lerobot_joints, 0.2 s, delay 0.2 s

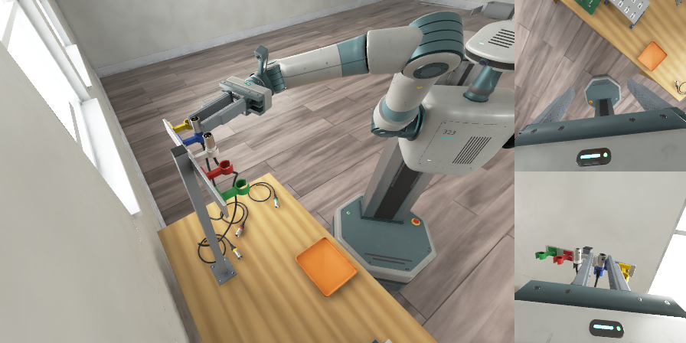R joints 143 4 93 109 135 74 69, 506 -755 560, 87 -49 -1, -49 -87 -1, 32. L joints 140 5 -102 69 -41 102 -116, 522 -39 475, 0 0 -100, 0 -100 0, 128. Torso joints 565. Camera 903 -535 854, -67 -17 -72, -20 98 -5
{"right_j1.pos": 143.4, "right_j2.pos": 4.5, "right_j3.pos": 93.2, "right_j4.pos": 109.2, "right_j5.pos": 135.4, "right_j6.pos": 73.9, "right_j7.pos": 69.0, "right_grip.pos": 25, "left_j1.pos": 139.7, "left_j2.pos": 4.9, "left_j3.pos": -102.5, "left_j4.pos": 69.0, "left_j5.pos": -41.3, "left_j6.pos": 101.6, "left_j7.pos": -116.3, "left_grip.pos": 100, "t1.pos": 565.5}

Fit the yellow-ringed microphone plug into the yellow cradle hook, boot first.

{"right_j1.pos": 142.8, "right_j2.pos": 1.1, "right_j3.pos": 87.9, "right_j4.pos": 115.9, "right_j5.pos": 128.1, "right_j6.pos": 75.6, "right_j7.pos": 64.7, "right_grip.pos": 25, "left_j1.pos": 139.7, "left_j2.pos": 5.0, "left_j3.pos": -102.5, "left_j4.pos": 69.1, "left_j5.pos": -41.3, "left_j6.pos": 101.5, "left_j7.pos": -116.3, "left_grip.pos": 100, "t1.pos": 565.5}
